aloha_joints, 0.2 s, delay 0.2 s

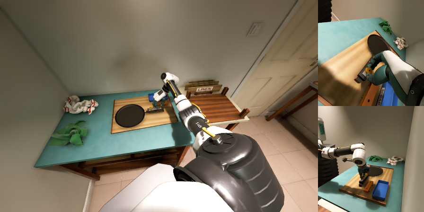R joints 38 33 61 64 -100 -85, 498 -407 881, 0 0 -100, 24 97 0, 17, tips 14 30 124, 24 62 125, 6 62 124, -10 43 56, -22 42 51. Torso joints 391. Base. Head -38 47. Camera 62 -56 1493, 53 -42 -74, -62 -79 1
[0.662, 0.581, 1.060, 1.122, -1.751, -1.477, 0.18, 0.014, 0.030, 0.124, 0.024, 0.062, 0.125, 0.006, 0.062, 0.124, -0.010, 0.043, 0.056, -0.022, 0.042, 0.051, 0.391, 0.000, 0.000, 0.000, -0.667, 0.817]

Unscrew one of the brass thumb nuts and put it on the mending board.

[0.594, 0.617, 1.184, 1.178, -1.721, -1.355, 0.02, 0.016, 0.045, 0.120, 0.023, 0.056, 0.122, 0.006, 0.058, 0.122, -0.010, 0.043, 0.055, -0.022, 0.042, 0.051, 0.392, 0.000, 0.000, 0.000, -0.665, 0.816]
